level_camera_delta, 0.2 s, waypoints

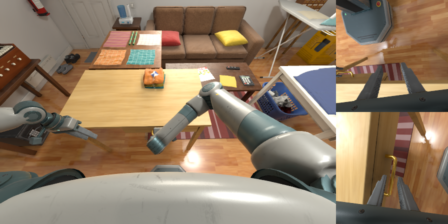R -52 733 280, 0 86 50, 3 50 -86, 30. L -425 591 215, 26 97 0, -97 26 0, 50. Base. Head 0 57. Camera 1444, 0 84 54, 100 0 0

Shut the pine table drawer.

R500479488500500500500 L500500500 E500499
